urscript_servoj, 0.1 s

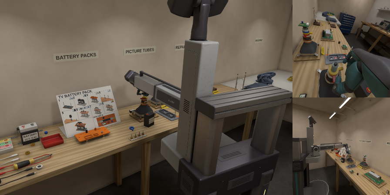R joints -13 94 200 -41 -99 130, 750 20 995, 36 -14 -92, -40 -92 -2, 25, tips 16 18 106, 16 79 105, 6 36 86, -9 31 78, -18 32 70. Torso joints 630. Base. Camera -748 727 1603, 84 -41 -35, -43 -90 2
servoj([-0.2300, 1.6385, 0.200, -0.7240, -1.7267, 2.2614])
rq_move(187)
set_thumb([0.016, 0.018, 0.106])
set_index([0.016, 0.079, 0.105])
set_middle([0.006, 0.036, 0.086])
set_ring([-0.009, 0.031, 0.078])
set_little([-0.018, 0.032, 0.070])
set_torso([0.630])
set_base([0.000, 0.000, 0.0000])

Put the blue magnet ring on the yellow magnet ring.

servoj([-0.2853, 1.6538, 0.175, -0.7223, -1.7855, 2.3041])
set_thumb([0.016, 0.017, 0.107])
set_ring([-0.009, 0.031, 0.077])
set_little([-0.018, 0.032, 0.071])
